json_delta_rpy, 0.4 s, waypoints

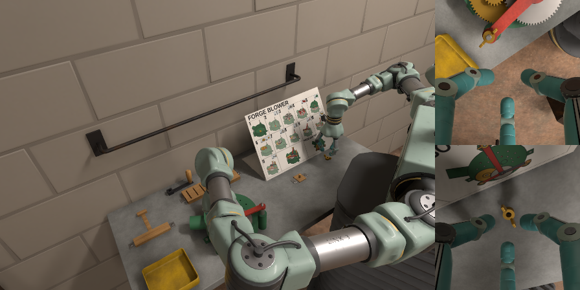R 363 -351 58, 0 0 -100, -97 -23 0, 34, tips 0 -25 147, 22 12 146, -21 13 146. L 472 326 201, 0 0 -100, -50 -87 0, 36, tips 0 26 146, 22 -13 147, -23 -13 147. Base. Camera 128 724 876, 51 -62 -59, -81 -57 -10

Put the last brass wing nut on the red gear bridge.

{"right": {"position": {"x": -1.1, "y": -1.1, "z": -44.0}, "rotation": {"roll": -0.3, "pitch": 0.0, "yaw": 1.2}, "thumb": {"thumb_x": 0.0, "thumb_y": 0.1, "thumb_z": 0.3}, "index": {"index_x": 0.3, "index_y": 0.1, "index_z": 0.1}, "middle": {"middle_x": 0.0, "middle_y": -0.4, "middle_z": 0.2}}, "left": {"position": {"x": 0.2, "y": 0.4, "z": -0.2}, "grip": 0.26, "thumb": {"thumb_x": 0.0, "thumb_y": 0.2, "thumb_z": 0.1}, "index": {"index_x": -0.4, "index_y": 0.6, "index_z": -0.7}, "middle": {"middle_x": 0.3, "middle_y": 0.2, "middle_z": 0.1}}}
